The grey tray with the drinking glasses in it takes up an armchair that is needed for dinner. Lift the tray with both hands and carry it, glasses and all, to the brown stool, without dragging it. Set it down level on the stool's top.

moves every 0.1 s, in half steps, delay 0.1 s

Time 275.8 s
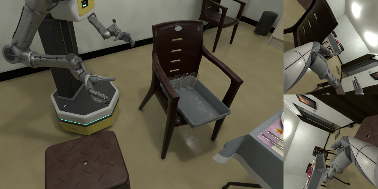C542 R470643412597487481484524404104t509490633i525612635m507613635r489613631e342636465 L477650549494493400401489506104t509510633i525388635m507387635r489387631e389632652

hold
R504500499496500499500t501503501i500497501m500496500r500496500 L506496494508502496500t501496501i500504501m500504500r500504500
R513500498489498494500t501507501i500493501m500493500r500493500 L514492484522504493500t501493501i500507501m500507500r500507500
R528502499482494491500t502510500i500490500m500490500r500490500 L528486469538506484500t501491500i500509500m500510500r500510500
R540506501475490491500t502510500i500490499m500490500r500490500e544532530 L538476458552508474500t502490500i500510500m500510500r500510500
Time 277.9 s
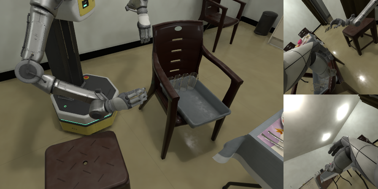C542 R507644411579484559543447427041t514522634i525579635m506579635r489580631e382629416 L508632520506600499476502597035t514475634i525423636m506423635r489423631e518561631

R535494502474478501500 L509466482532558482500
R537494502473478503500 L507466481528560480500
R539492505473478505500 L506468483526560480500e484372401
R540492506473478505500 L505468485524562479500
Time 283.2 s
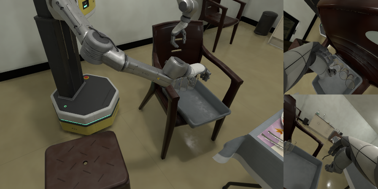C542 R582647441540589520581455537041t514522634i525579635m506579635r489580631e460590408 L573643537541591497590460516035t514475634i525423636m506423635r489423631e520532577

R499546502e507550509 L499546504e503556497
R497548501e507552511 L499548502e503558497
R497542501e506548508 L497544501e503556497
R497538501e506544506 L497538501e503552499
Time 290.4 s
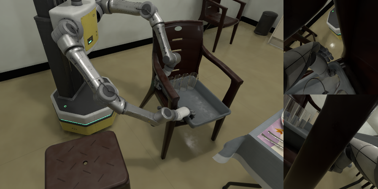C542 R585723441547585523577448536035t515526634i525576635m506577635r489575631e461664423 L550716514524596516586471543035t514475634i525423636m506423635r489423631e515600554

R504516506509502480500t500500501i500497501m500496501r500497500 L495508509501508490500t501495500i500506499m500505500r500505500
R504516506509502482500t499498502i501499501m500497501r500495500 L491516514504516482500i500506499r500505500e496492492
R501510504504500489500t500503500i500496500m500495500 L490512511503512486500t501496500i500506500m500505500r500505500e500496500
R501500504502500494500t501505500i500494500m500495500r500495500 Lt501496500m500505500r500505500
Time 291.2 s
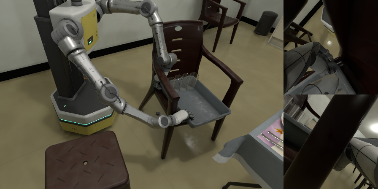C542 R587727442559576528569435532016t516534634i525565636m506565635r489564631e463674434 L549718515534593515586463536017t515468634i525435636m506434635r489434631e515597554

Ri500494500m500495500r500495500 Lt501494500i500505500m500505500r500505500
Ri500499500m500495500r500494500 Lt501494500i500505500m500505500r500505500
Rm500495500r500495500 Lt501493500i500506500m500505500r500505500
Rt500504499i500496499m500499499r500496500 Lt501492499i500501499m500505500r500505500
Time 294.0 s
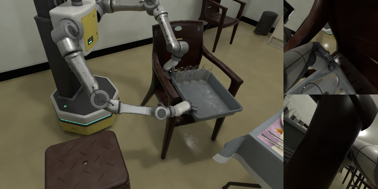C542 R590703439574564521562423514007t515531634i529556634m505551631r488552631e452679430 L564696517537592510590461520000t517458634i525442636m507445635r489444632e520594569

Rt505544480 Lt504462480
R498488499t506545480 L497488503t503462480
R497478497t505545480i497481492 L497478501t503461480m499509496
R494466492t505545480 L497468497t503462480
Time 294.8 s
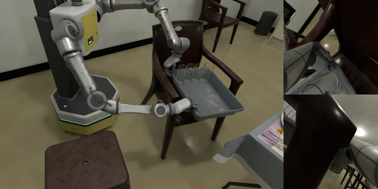C542 R587694436574564520562423514009t515530634i525559635m505551631r488553631e449677425 L564687515537592509590462519000t517459634i524443636m507445635r489444631e519590570

R474400465502500484500t506545480i498479491 L482404473499504502500t503462480e489462483
R466390458502502484500t506545480i499480492 L477396469499504502500t503462480e488462487
R458388456503504486500t505545479 L472396465499504502500t503462480e490472492
R451394453503504486500t505545479i501481492 L466400463499506504500t503462480e489476490
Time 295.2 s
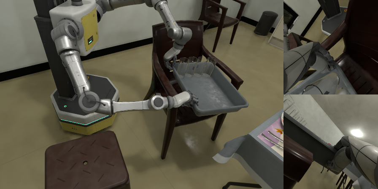C542 R581676428575564516563423514009t515530634i520559635m506551632r489553631e443669413 L560668507537593508591462516000t517459634i524443636m507445635r489444631e516580568

R443402450505506487500t505545480i501480492 L462408463497508501500t503462480e487470483
R433410449505508487500t505546479 L458418462498512499500t503462480e483470475
R423422448505510485500t505546480 L454428461498516499500t503462480e480472472
R415436447503512486500t505546480 L451438457499520497500t503462480e480476467
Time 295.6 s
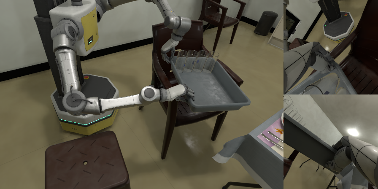C542 R568658418575565511564424509009t515530634i526558635m506551632r489553631e431658399 L553651498538593504592462509000t517459634i524443636m507445635r489444631e513572565

R408448449500514487500t505546480 L451448457499524496500t502462480e480480466
R403458449498514487500t505546480 L451458457500528494500t502462480e480484467
R403470449496516486500t505546480 L451468457498532493500t502462480r500506497e482488466
R402478448496518488500t505546479 L454478456496534492500t502462480e482490468
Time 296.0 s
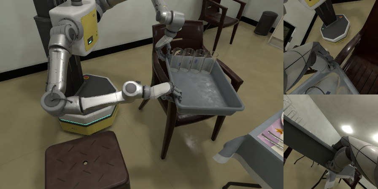C542 R549649406576565502565424500009t515530634i527558635m507551632r489552631e412653393 L543643488542591497591458492000t517459634i524443636m507445635r489446631e508566560

R403488451496518488500t506546479 L458486456495536490500t502462480e484494467
R405494452495518490500t506546479 L461490454495540490500t502462480e483498469
R408500453495518490500t506546479 L463496455494540487500t502462480i495524487r500504498e487500470
R412504456495518490500t506546479 L465502456494540487500t502462480e490504475
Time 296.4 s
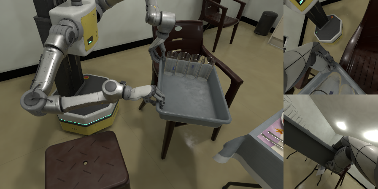C542 R528649395574567491566425491009t515530634i527557634m507551632r489552631e391653392 L535642478545588484583452471000t517459634i524443636m507445635r489447631e504564554

R415510459495518490500t506545479 L468506459491540488500t502462480e493504478
R418514461494518492500t506545479 L470510460491542488500t502462480e492506480
R420518463494518492500t506545479 L472514460489542488500t502462480m499509496e494508481
R419522465494518492500t506545479 L472516458488540487500t502461480e497510484
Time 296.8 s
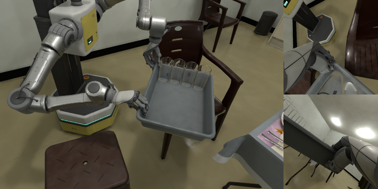C542 R510652387572567481564426482007t515531634i526556634m507551632r489552631e374656397 L529646468545584468568445452000t517459634i526442636m507445635r489447630e502565550

R418524467494518492500t506545479i495484493 L473520461488540487500t502461480e500512483
R419528472494518492500t506544479 L473522461488540487500t502461480e501516485
R419530472494518494500t506545478 L472526460485540488500t502461480e505520487
R418532473494518494500t506545478 L472528460482542490500t502461480r500503499e505518487
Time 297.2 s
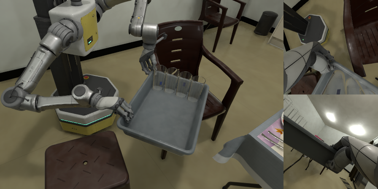C542 R493659380568567471561426473005t516532634i527555634m507552632r489552631e360663407 L524652458539578451550438440000t517460635i527441636m507444635r489447630e501568546

R417534477494518494500t506544479m499498499 L469528462482542490500t502461480r500502499e507522487
R416536479493518495500t506544478 L467530461482540490500t502461480m499510495e507526487
R414536480493518495500t506544478m500497498 L467530461482540491500t502461480r500503499e507528487
R410536483493518495500t506543479 L465530460481538493500t502462480i492526487m499512494r500502499e507530487
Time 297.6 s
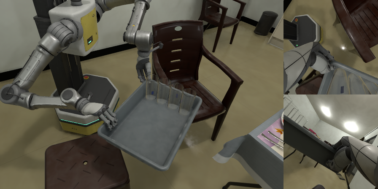C542 R476667375563568462558426465004t516534634i527554633m506552632r489552631e348669420 L517660448525571435528430435001t517459634i527442636m507443636r488448630e502573544

R404536483494520494500t506543479 L458530458481534493500t502462481e503532484
R399534486494520494500t506542479r500496498 L451528457479530493500t502462480m498513493r501502499e500530481
R394534488493520495500t506542479 L443528457479526495500t502462480e493524476
R391530491493520495500t506541479m499496497 L439526457479522495500t502462480
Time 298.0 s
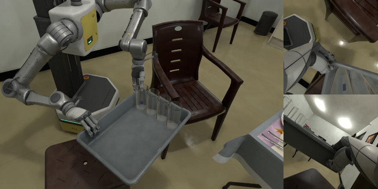C542 R455675371557567453552426457002t516535634i527554633m507553633r489553631e337676439 L507668438510564424512423437000t517459634i527442636m506442636r489448630e503581540

R389526495491518495500t506541480 L434522458478520496500t502463481i492527486r500502499
R389524497492518493500t506541480 L433518462477520498500t502463481
R390522500492520493500t506541480m499495497 L430516463477520498500t502463481e502544484
R391520502489520494500t506541479 L430516463477520498500t502462481e511564493
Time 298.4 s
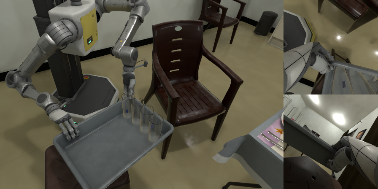C542 R432681370550567445545426450002t516535634i527554633m506553632r489553631e329679461 L493675428499556417502417444002t517459634i527441636m505441636r489447631e500586534

R399518505489518494500t506541479r500495497 L438512465478518501500t502462481m501515492e513570498
R411514505491514495500t506541479 L445508470478516503500t502462481i492528485r500502499e509556499
R427512504491512495500t506542479m500494496 L454504475480514503500t502462481m500514493e508548503
R439508504491512495500t506541479i495487495r500494497e527524543 L462502480480510502500t502461480e508556503
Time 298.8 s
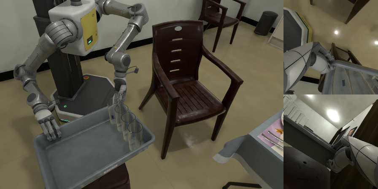C542 R411685370543565438537424447001t516536633i527553633m505553632r489553631e328681482 L479679421487548413496412452004t517460635i528441636m507439637r489447631e500598531

R454506503492510497500t506541479e526522545 L474500484483508500500t502461480m498518491r500501500
R467508503494504498500t505541480i494485494 L481496489485506501500t502461480
R482498502t505540480i493484492 L491492497t502461481i492530484
Rt506541480i492482492 L498490499t502461480i492531483m504512494r500502499
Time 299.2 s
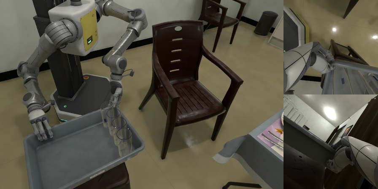C542 R402688371540565436533424444003t516534634i529555634m505552632r489552631e329681490 L473681418483543411493410457002t517460635i527440637m502444635r488448631e500605530

Rt506541480i493484492 Lt502461480
R500494500491500497500t505541480i495486494 Lt502461480i491532483
Rt505541479 Lt506458478i493526487m500514493r500504498
Rt505541479i497488495 Lt506458478
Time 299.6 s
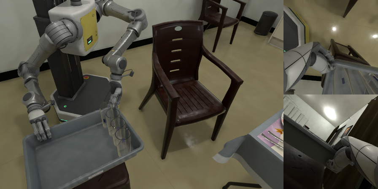C542 R402688371539565435534424445002t516535633i525554633m505552632r489553631e329682491 L473681418482543411494410458004t517461635i527441637m506440636r488448630e500605530

R499494502t505541480i496487494 Lt506458478m500515493
R499496502t505541479i496485493 L501492503t505459478i493527487
R501498503495498496500t505541480i497483493 L501496503495500502500t505459478r501504498
R502504505t505541480i497485494 L504500506497500503500t505459478
